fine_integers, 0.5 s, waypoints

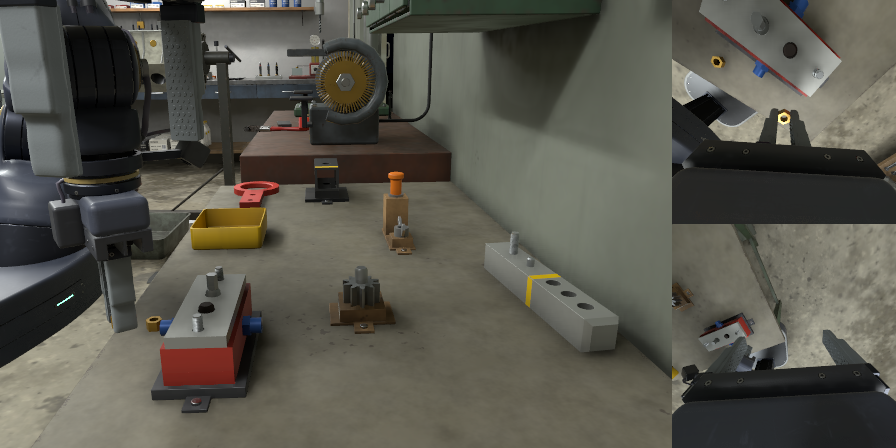R 530 -252 273, 0 0 -100, 0 -100 0, 110. L 398 -111 83, 0 0 -100, 75 -66 0, 16. Camera 722 -527 313, -25 93 -28, 97 26 -1
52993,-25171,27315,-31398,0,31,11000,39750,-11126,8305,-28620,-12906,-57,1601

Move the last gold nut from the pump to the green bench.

53020,-25182,27307,-31410,2,15,11000,38705,-11460,1955,-31197,-3637,12,2
